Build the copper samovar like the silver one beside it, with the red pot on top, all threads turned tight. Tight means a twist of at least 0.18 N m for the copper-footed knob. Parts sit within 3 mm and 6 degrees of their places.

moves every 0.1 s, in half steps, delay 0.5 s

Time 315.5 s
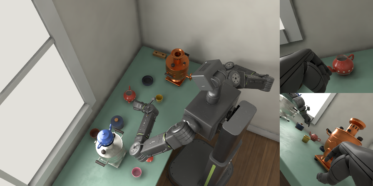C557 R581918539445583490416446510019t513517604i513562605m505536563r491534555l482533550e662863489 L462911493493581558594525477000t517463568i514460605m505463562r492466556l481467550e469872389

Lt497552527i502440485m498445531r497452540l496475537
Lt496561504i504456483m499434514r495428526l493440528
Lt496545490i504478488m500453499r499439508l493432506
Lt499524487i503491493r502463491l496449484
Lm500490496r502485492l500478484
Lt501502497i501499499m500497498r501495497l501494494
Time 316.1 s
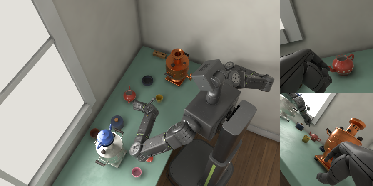C557 R581918539445583490416446510019t513517604i513562605m505536563r491534555l482533550e662863489 L462911493493581558594525477025t515475595i513425607m504451587r491464574l482469560e469872389

L491502510501496497500t501498501i500502502m500500501
L477504527504488494500i500502502m500502501r500502501
L455510549509480489500r500501501
L435512569512472485500
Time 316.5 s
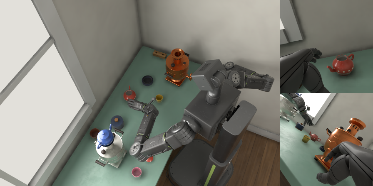C557 R581918539445583490416446510019t513517604i513562605m505536563r491534555l482533550e662863489 L462911493493581558594525477081t512529592i517392591m503393593r489394591l474399575e469872389

L427516571514470487500e516512579
L433516563515472488500
L454512543510480492500
L474506522507488496500
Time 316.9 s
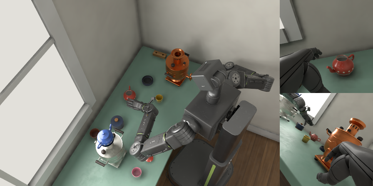C557 R581918539445583490416446510019t513517604i513562605m505536563r491534555l482533550e662863489 L460911495492581559595523480081t513529591i518393592m503392593r489392589l475397572e470873392

hold
hold
hold
L498502501
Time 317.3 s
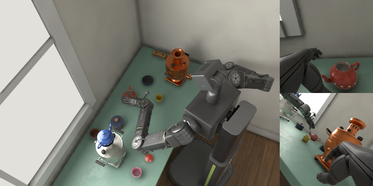C557 R581918540445583490416446510019t513517604i513562605m505536563r491534555l482533550e662863489 L450914506489577563598517496081t513528592i518393592m503393593r490392590l475397572e472875403

L498512511
L496522525
L493534536
L491540543
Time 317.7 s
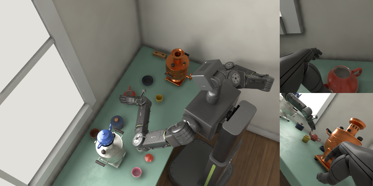C557 R581918539445583490416446510019t513517604i513562605m505536563r491534555l482533550e662863489 L447914508488576564599516500081t513528592i518393592m503393593r490392590l475397572e473875405

L492544545500498500500
L491544543
L494540538
L494534532
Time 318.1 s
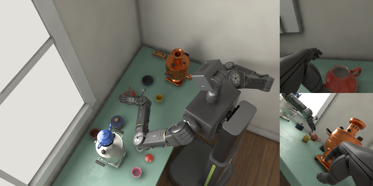C557 R581918539445583490416446510019t513517604i513562605m505536563r491534555l482533550e662863489 L447917511488576564599516500081t513528592i518393592m503393593r490392590l475397572e474876408

L496522520
hold
hold
L500500500501500502500
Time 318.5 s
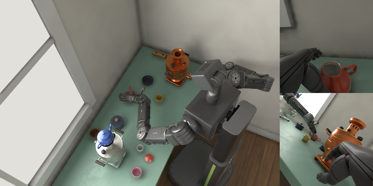C557 R581918540445583490416446510019t513517604i513562605m505536563r491534555l482533550e662863489 L445924518488576564599516501081t513528592i518393592m503393593r490392590l475397572e479877417

L501500497
hold
hold
Lt500499501i500502502m500502502r500502502l501502503
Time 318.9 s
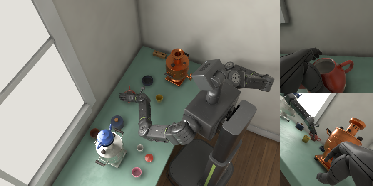C557 R582918539445583490416446510019t513517604i513562605m505536563r491534555l482533550e662863489 L445927521487576564599516501081t513528592i518393592m503393593r490392590l475397572e481877421

Lt500497503i500505504m500505504r500505504l501505505
Lt500497503i500506504r500505504
Lt500497503i500506505m500505504r500505504l501504504
Lt500497502i500505504m500505504r500505504l501503503
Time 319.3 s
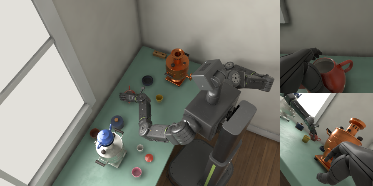C557 R581918539445583490416446510019t513517604i513562605m505536563r491534555l482533550e662863489 L445927521487576564599516501081t513528592i518393592m503393593r490392590l475397572e481877421

Li500505503m500505503r500505504l500504503
Lt500497502i500508505m500505504r500506504l500504504
Lt500497502i500507504m500505503r500507504l500505504
Lt500496503i500507504m500505503r500507503l500505504
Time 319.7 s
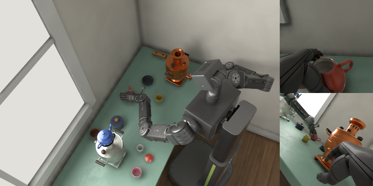C557 R581918539445583490416446510019t513517604i513562605m505536563r491534555l482533550e662863489 L445927521487576564599516501081t513525595i518398597m503397597r490397594l476402577e481877421

Lt500495502i500508503m500506503r500507503
Lt500496502m500506502r500506502l500505504
Lt500496502i500505502m500505502
Lt500496502i500498499m500505501r500505500l500504503
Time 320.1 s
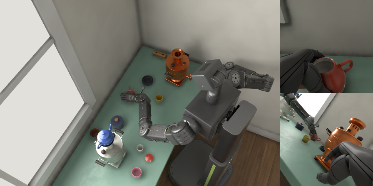C557 R581918539445583490416446510019t513517604i513562605m505536563r491534555l482533550e662863489 L445927521487576564599516501081t513521597i518405602m503403602r490404599l476406582e481877421

Lt500496502i500497499r500505500l500504502
Lt500495502m500505500r500505500l500504502
Lt500497501i500501500m499500500r500501500l500502501
Lt500491502i500507502m500503500r500502501
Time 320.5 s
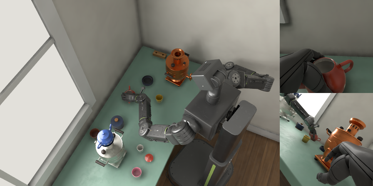C557 R581918539445583490416446510019t513517604i513562605m505536563r491534555l482533550e662863489 L445927521487576564599516501081t513516600i518412605m503410605r490411602l476413586e481877421

Lt499481503i499512503m500507501r500505501
Lt499474503i499514503m501510501r500506501
hold
hold
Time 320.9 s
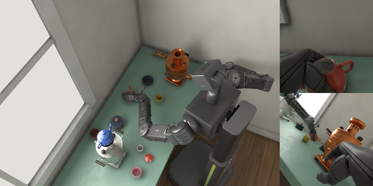C557 R581918539445583490416446510019t513517604i513562605m505536563r491534555l482533550e662863489 L445927521487576564599517501081t513513602i518412604m503412605r490414602l476418589e481877421

R492504477 L501478497e486490496
R485512456503500501500 L502454499500502500500
R478516442504502501500 L504420507500512500500
R478516442506502500500 L510394516500524500500
R483510457 L519374530500536500500e446450485
L527366542500544500500e446438495
